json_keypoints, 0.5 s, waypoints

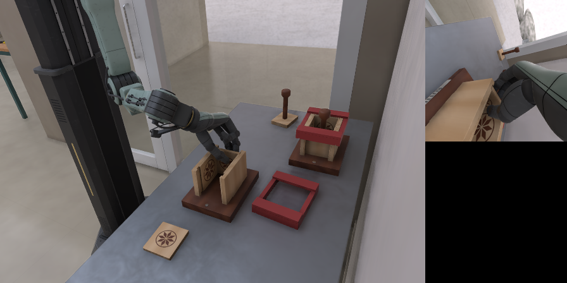R 550 -105 108, 53 1 -85, 3 100 3, 28, tips 19 32 149, 31 80 150, 8 80 149, -13 49 78. Base. Camera 878 -772 635, -41 73 -54, 89 44 -9
{"arm": {"points": [486.6, -106.7, 209.9, 549.3, -129.4, 107.2, 550.7, -81.1, 108.8], "thumb": [19.3, 32.4, 148.6], "index": [30.8, 80.2, 150.1], "middle": [8.0, 79.6, 149.4], "ring": [-13.4, 48.8, 78.4]}, "base": [0.0, 0.0, 0.000]}

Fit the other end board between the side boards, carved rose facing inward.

{"arm": {"points": [477.1, -120.9, 258.0, 535.0, -169.1, 157.7, 550.9, -97.9, 159.2], "thumb": [19.2, 18.9, 148.6], "index": [30.8, 93.1, 150.1], "middle": [8.0, 93.2, 149.5], "ring": [-13.4, 48.5, 79.5]}}
